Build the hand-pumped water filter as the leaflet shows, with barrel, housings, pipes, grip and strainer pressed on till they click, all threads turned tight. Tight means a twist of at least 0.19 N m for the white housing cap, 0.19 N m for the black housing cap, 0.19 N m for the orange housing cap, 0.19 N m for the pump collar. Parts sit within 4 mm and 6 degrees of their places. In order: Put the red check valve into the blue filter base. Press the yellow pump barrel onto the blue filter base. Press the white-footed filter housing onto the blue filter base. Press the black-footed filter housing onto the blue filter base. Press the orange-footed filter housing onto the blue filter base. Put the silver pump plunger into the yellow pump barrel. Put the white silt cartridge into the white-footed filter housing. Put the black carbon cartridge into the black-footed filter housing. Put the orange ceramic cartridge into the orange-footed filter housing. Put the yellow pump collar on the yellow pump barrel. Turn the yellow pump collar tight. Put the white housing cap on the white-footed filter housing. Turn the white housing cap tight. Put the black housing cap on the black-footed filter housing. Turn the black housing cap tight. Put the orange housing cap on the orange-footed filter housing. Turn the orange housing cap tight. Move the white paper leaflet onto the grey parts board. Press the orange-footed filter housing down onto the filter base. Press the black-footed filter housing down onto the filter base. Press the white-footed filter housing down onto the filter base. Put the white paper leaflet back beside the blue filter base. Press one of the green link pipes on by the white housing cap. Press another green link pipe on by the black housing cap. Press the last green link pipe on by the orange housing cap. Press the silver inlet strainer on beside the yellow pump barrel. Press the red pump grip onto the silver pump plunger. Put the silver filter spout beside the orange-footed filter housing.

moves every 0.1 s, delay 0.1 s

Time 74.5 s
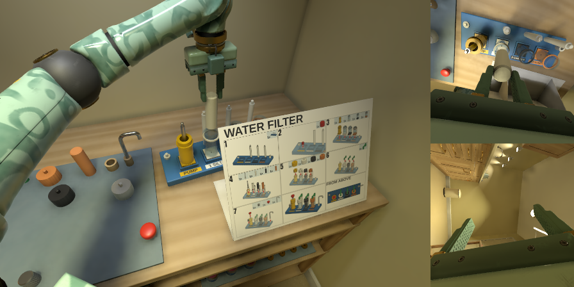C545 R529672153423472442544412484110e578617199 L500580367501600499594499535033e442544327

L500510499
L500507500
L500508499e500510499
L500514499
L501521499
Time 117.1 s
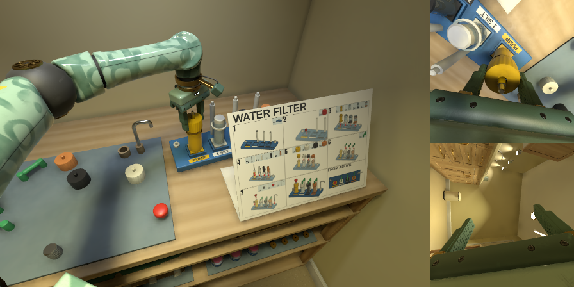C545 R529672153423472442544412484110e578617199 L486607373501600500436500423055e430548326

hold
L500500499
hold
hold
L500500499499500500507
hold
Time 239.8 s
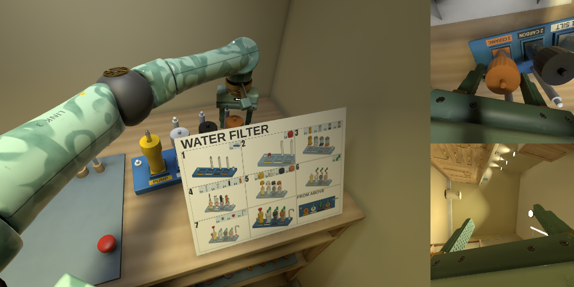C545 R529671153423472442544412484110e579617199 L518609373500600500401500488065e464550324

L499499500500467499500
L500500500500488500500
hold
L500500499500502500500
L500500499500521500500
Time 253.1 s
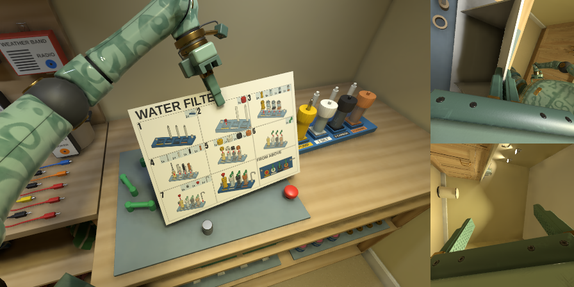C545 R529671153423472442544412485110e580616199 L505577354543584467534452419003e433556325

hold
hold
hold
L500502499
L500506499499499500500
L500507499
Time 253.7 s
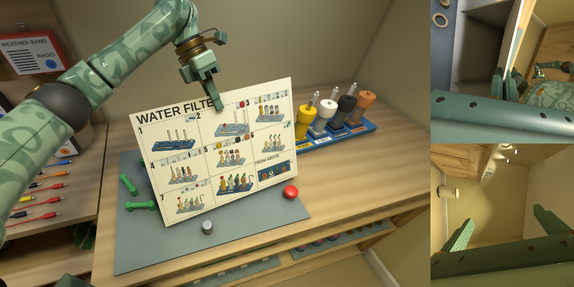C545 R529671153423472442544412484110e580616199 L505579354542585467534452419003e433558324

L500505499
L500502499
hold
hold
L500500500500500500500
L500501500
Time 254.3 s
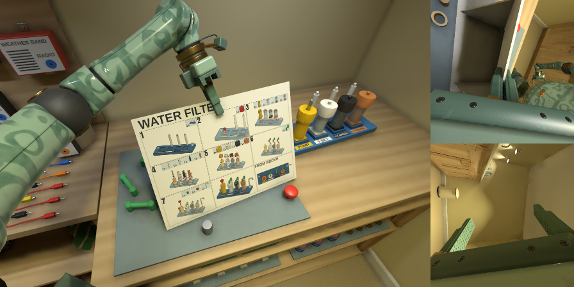C545 R529671153423472442544412484110e580616199 L505582354542584467535451420003e432559324

hold
hold
L500501499501500500533
hold
hold
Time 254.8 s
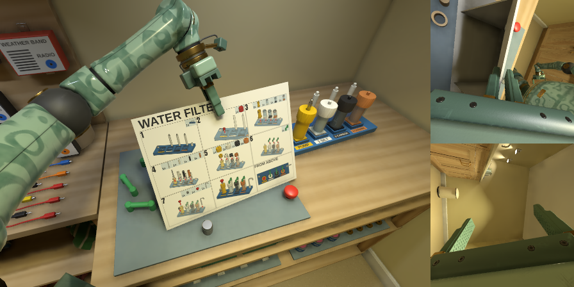C545 R529671153423472442544412484110e580616199 L505582354542585467535452420036e432559324

hold
L499499500
L496492502
L493484505
L489478508
L488476509
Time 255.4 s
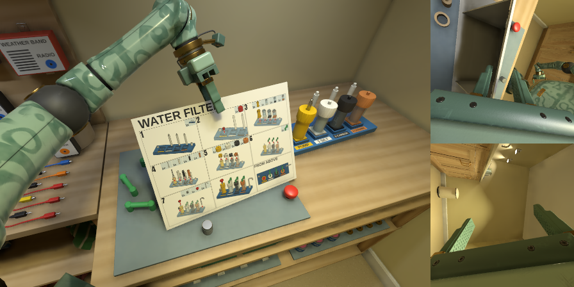C545 R529671153423472442544412484110e580616199 L503578356542585468535452420036e432555325

L492483506
hold
hold
hold
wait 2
Le496491501
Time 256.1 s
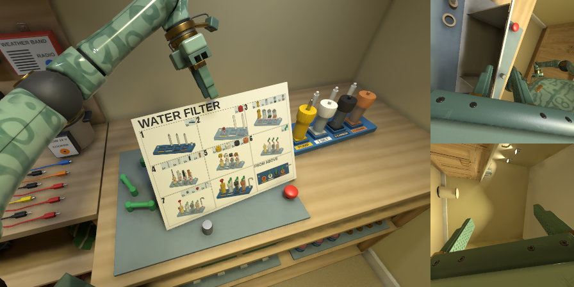C545 R529671153423472442544412484110e580616199 L500572358542585468535452420036e431552325

Le492483501
Le491480500
Le491479499
Le493479499
Le495479499
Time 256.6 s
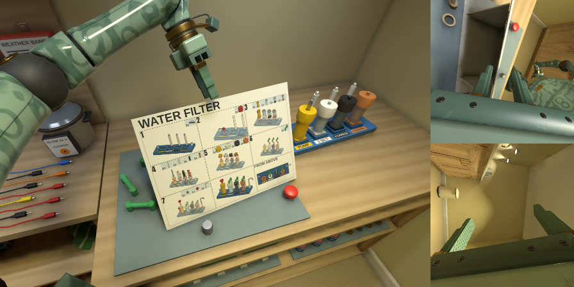C545 R529671153423472442544412484110e579616199 L500572358542585468535452420036e427541325

Le495478498
Le497479498
L500499499e499478498
Le500481498
hold
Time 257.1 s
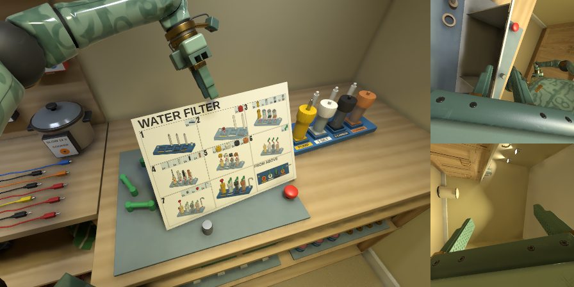C545 R529671153423472442544412484110e580616199 L500572358542585468535452420036e426532324

L500499500
hold
hold
hold
L506496503504491499532
L513492508508481498500e486506497
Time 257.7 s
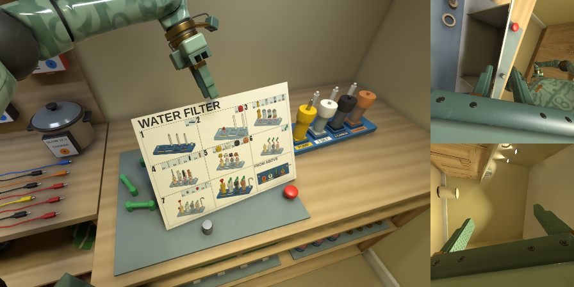C545 R529671153423472442544412484110e580616199 L500572358542585468535452420036e426529324

L518487512512472497500e484503496
L521485514515467498500
L518485513514470499500
L513488509511477499500
L507493505506487499500
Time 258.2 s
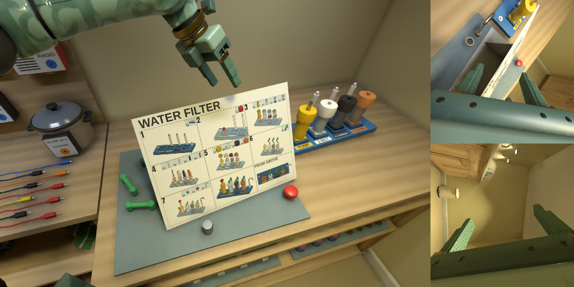C545 R529671153423472442544412484110e580617199 L510566364550586510571467437068e420527322

hold
hold
hold
hold
B502497500
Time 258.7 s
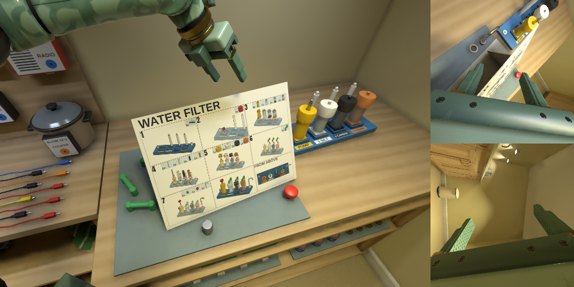C545 R529671153423472442544412484110e580617199 L511564365549585521577469444068e420525321

B506491500
B509484500
B513477500
B517472500
B520467500
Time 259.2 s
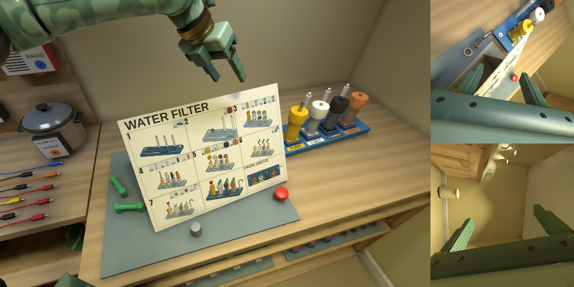C545 R529671153423472442544412484110e578617199 L511564365549585521577469444068e418525321

B523461500
B526457500
B528453500
B530450500
B532447501
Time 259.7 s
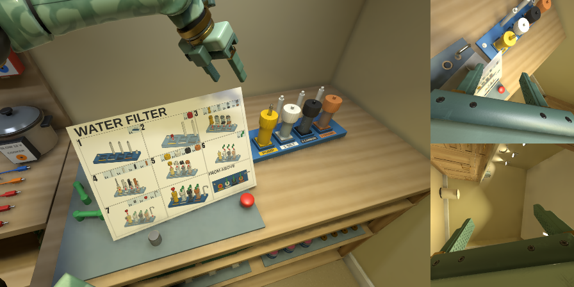C545 R529671153423472442544412484110e576617198 L511564365549585521577469444068e417525320

B532446500
B532445500
B533445500
B533445500
B532447500
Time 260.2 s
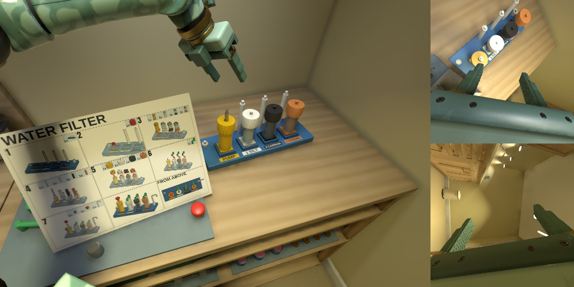C545 R529671153423472442544412484110e576617198 L511564365549585521577469444068e416525320

B530450500
B528453501
B526456501
B524460500
B521465499
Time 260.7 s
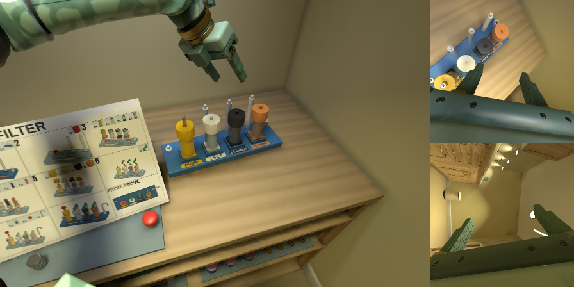C545 R529671153423472442544412484110e577616198 L511564365549585521577469444068e417525321

B518471500
B514477500
B510482500
B506488500
hold
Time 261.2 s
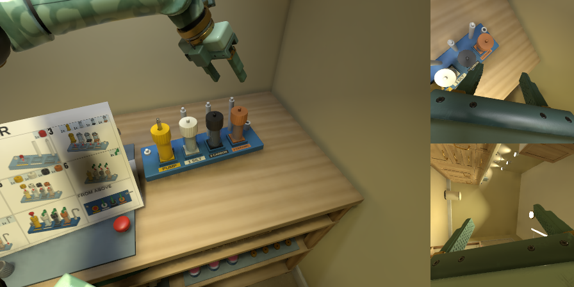C545 R529671153423472442544412485110e579616199 L511565365549585520577469444068e419525321

hold
hold
hold
hold
hold
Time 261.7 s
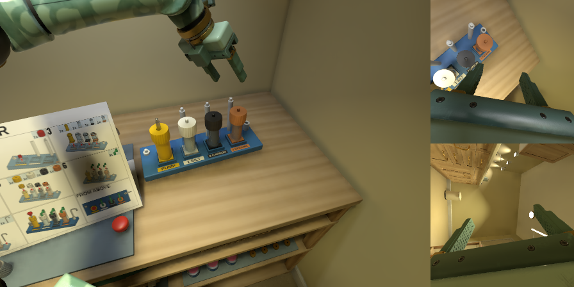C545 R529671153423472442544412484110e579617199 L511564365549585521577469444068e420525321

hold
L503513503503493500500
L508528506506485502500
L512542508510478503500
L513552510512472504500
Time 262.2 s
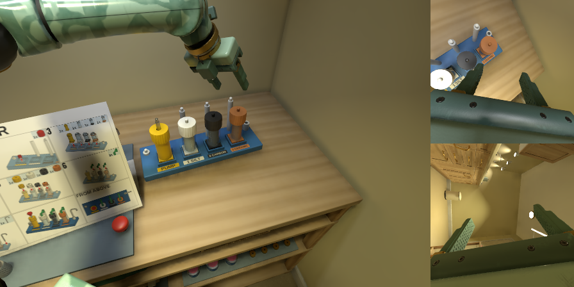C545 R529671153423472442544412484110e580616199 L514576368540584537588476459068e424526323

L513557511512470506500
L513560511513468507500
L513561510513469508500
L512559508511471509500
L509551506509475508500
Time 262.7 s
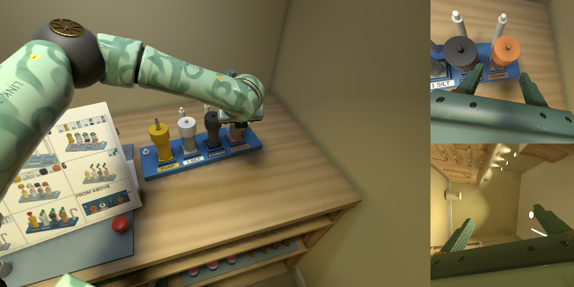C545 R529671153423472442544412484110e579616199 L521606373503576565599491505068e448534327

L506541504507479507500
L504531502504484506500e543529485
L503521500503490504500e531520487
L502511500502495502500
hold
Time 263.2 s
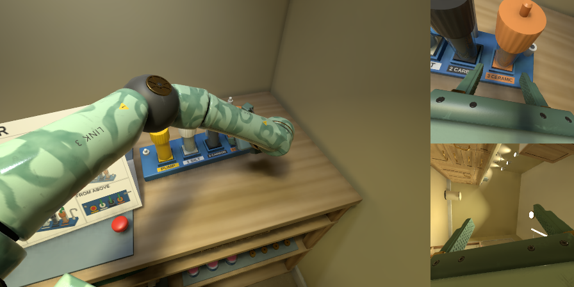C545 R529671153423472442544412484110e579616199 L524624375475568569594499535068e476552320

L499500499
hold
L499500502
L498500511499500500500
L496501521498501500500
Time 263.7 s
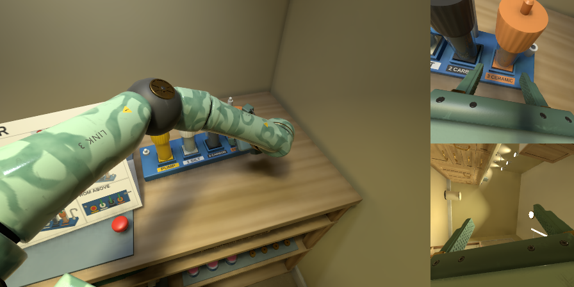C545 R529671153423472442544412484110e579617199 L523624377474569568594500535068e476552320

L494501523
L492500521
L494499515
L496499510
hold
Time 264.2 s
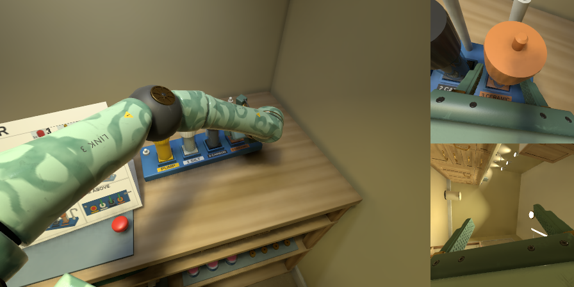C545 R529671153423472442544412484110e579617199 L521625386475569568594500535068e476555319

L499499501
L500499500500500499464
hold
L500500500
hold
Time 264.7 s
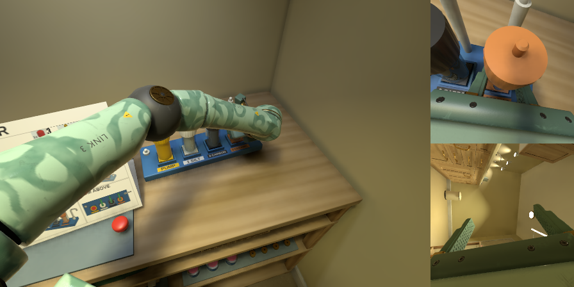C545 R529671153423472442544412484110e580617199 L520625387476570568594499534044e476555319

hold
L500502500
L500505500
L500507500
L500509500
L500511500
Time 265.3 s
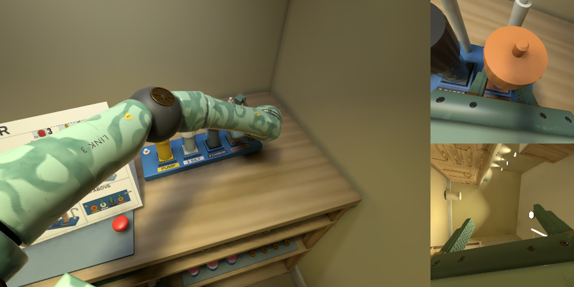C545 R529672153423472442544412484110e580617200 L520625388476569568594499535044e476555320

L500513500
hold
hold
L500507500
L500501500500500500524
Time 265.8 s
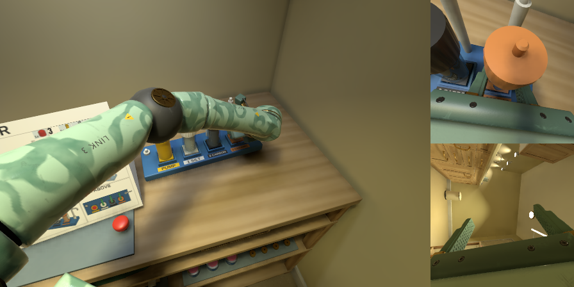C545 R529672153423472442544412484110e579617200 L521625388476569568594499535044e476556320

L500500500
hold
hold
hold
hold
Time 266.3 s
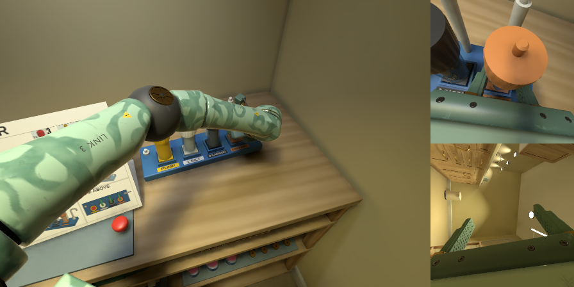C545 R529671153423472442544412484110e580617199 L520625387476569568594499535062e475555319

L500499498
L502499493
L504499487
L508500479
L509500473e503493500
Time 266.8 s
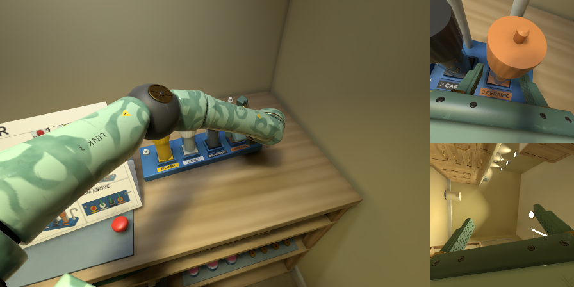C545 R529671153423472442544412484110e580616199 L522624383476569568594499535068e475554320

L502500475e498491502
L491500480
L475500483
L463500485500500501500
L461500488
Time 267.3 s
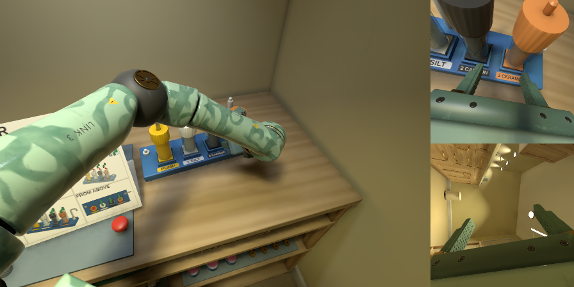C545 R529671153423472442544412485110e579617199 L514625370476569568594500534068e466548324

L467500492
L480500496500499501500
hold
hold
L500499500500500500500
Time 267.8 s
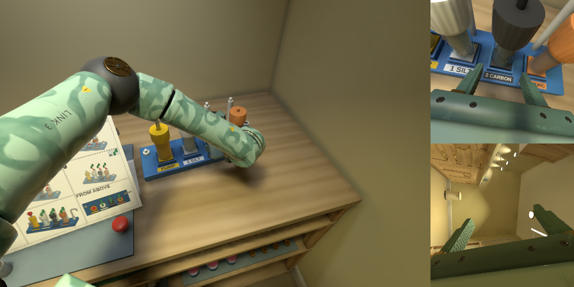C545 R529671153423472442544412484110e579617199 L505625368474568568594501535068e459546326

hold
L499500502
L496500510500500499500
L492499519
L490500522499500499500
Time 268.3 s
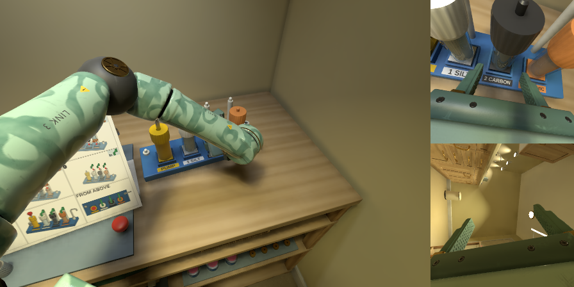C545 R529671153423472442544412484110e579617199 L504625371475569568594500535068e458546326

L491500521
L494500515500500500500
L496499509
L498499504
hold
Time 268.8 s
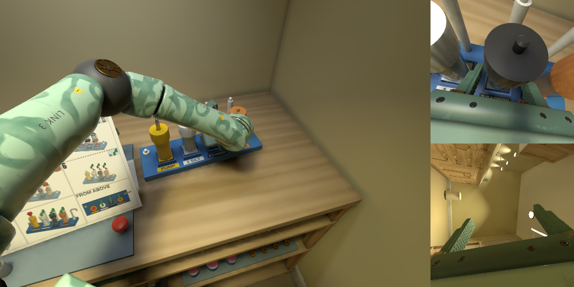C545 R529671153423472442544412484110e579617199 L500625380475569568594499535068e454547326

L500500500
L500500500500500500464
hold
hold
hold
hold
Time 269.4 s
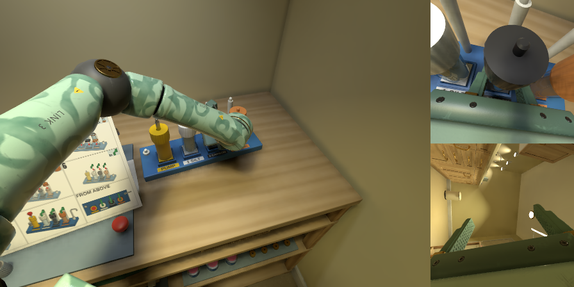C545 R529671153423472442544412484110e579617199 L500625380475569568594499535044e454547326

L500502500
L500504500
L500507499
L500509499e505503500
L500510500
L500512500
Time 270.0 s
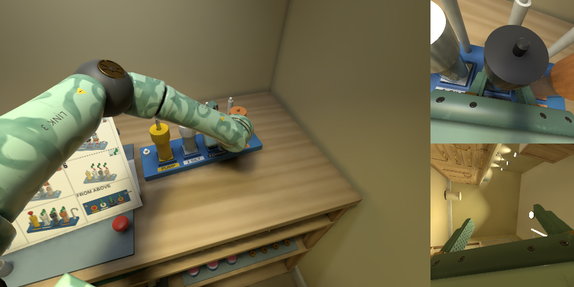C545 R529671153423472442544412484110e580617200 L500625381475568569594500535044e456547327

hold
hold
hold
L500506500
L499501500500500500524
L499500500
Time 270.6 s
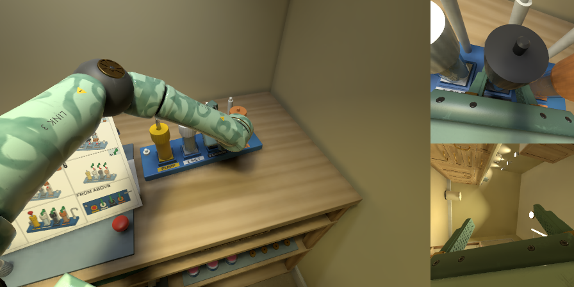C545 R529671153423472442544412484110e580617200 L500625381475568569594499535044e456547327

hold
L500499499
L500499498
L502499493
L505499487
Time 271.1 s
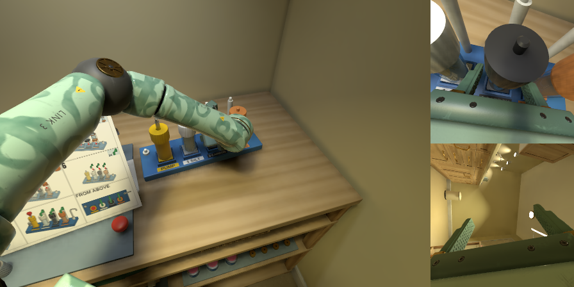C545 R529671153423472442544412484110e580616199 L500625379475568569594499535068e455547326

L509499479
L509499473
L502499475
L492500481
L476501483e475503503
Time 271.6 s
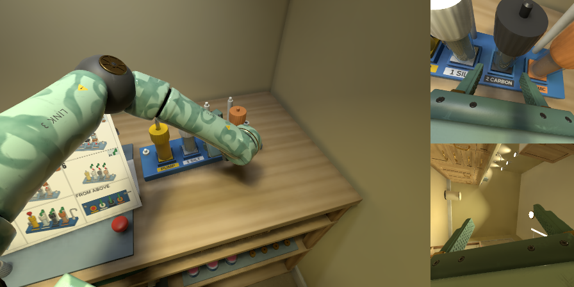C545 R529671153423472442544412484110e580616199 L502624368475568569594499534068e455545326

L463500484
L461500487
L467500491e468501499
L481500496e479504499
L493500499
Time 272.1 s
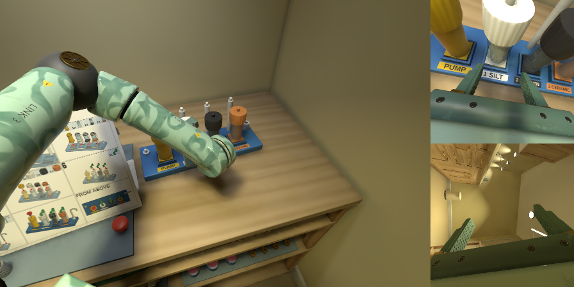C545 R529671153423472442544412484110e580616199 L486625361475568569594499534068e440545327

hold
hold
L496499511
L492499522499500500500
L491500524
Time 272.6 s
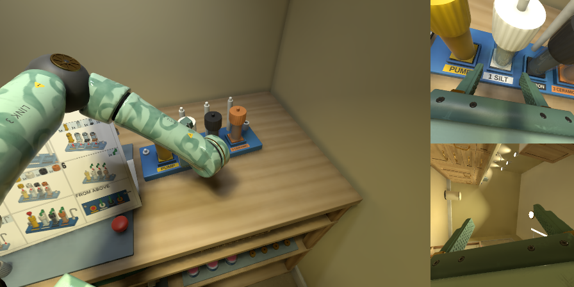C545 R529671153423472442544412484110e580616199 L484624363475568569594500535068e437546327

L492500520
L494500515
L496499510
hold
L499499501
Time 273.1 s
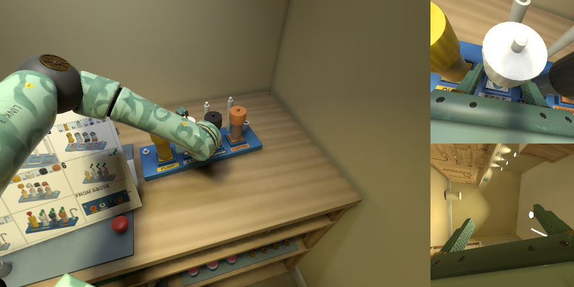C545 R529671153423472442544412484110e580616199 L480624373475569568594500535068e434546326

hold
L500500500500500500464
hold
hold
hold
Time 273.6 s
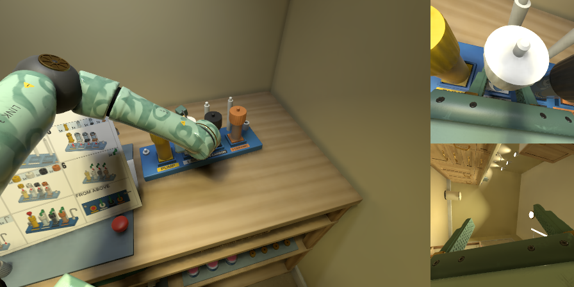C545 R529671153423472442544412484110e580616199 L480624373475569568594500535044e434546326

L500501499
L500503499
L500506500
L500508500
L500510500
L500511500
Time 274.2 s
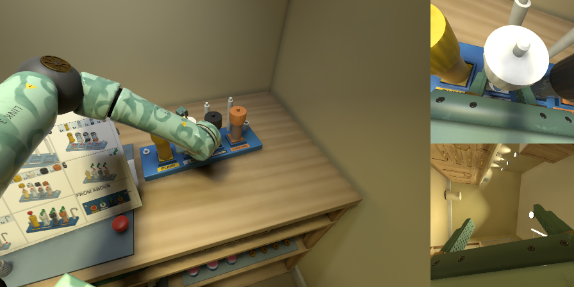C545 R529671153423472442544412484110e580616200 L480625374475568569594500535044e434546327

L500511500
hold
hold
L500506500499500500500
L500501500500500501524
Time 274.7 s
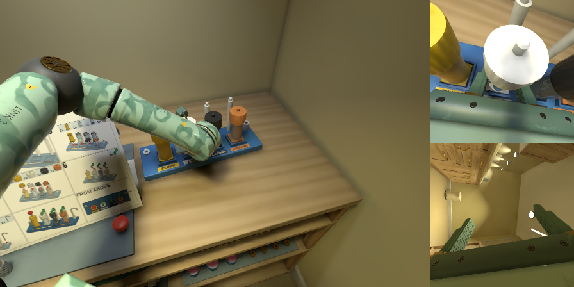C545 R529671153423472442544412484110e580616200 L480625374475568569594499535044e434547327

L500500500
L500499500
hold
L500499499
L502500494
